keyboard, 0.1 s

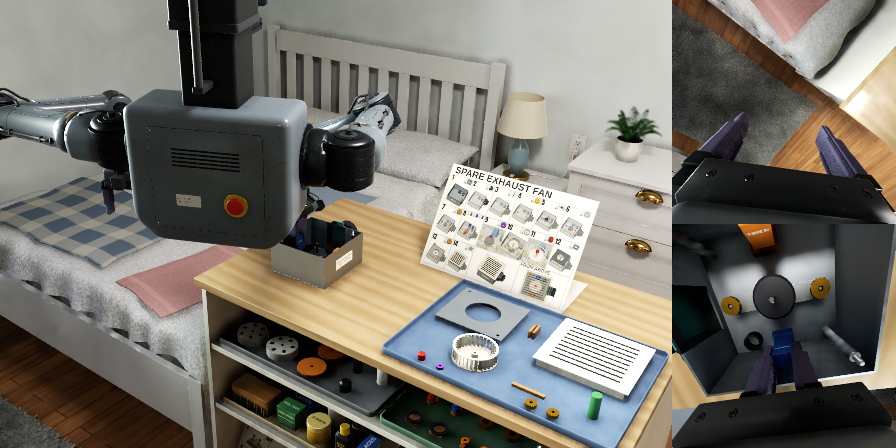R -94 936 1825, 0 100 0, -56 0 -83, 25. L -541 823 1752, 0 100 1, 98 0 -21, 94. Base. Camera 1004, 1 44 90, 100 -2 0

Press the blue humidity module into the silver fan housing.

R> f2 x25
